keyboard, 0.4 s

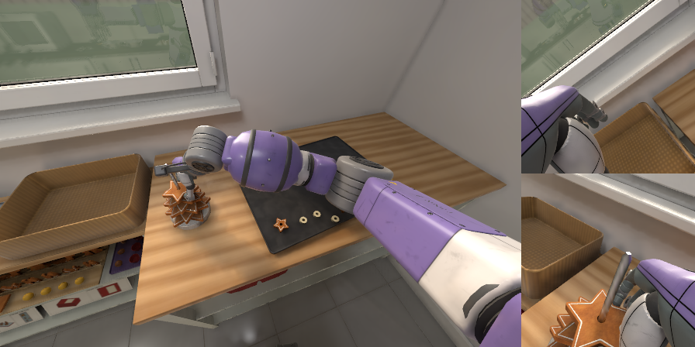R -219 391 305, -25 95 -17, -55 0 84, 34, tips 16 14 112, 16 80 114, 6 45 63, -10 43 56. L -491 162 239, 1 100 0, 29 0 -96, 96, tips 15 12 123, 21 -106 124, 4 -106 125, -13 -107 122. Base. Camera 507, 0 73 68, 100 0 0

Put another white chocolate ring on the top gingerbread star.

R> d26 r25 w15 z2 thumb -1 -2 0 index 0 2 -1 middle 0 -2 9 ring 0 -2 8
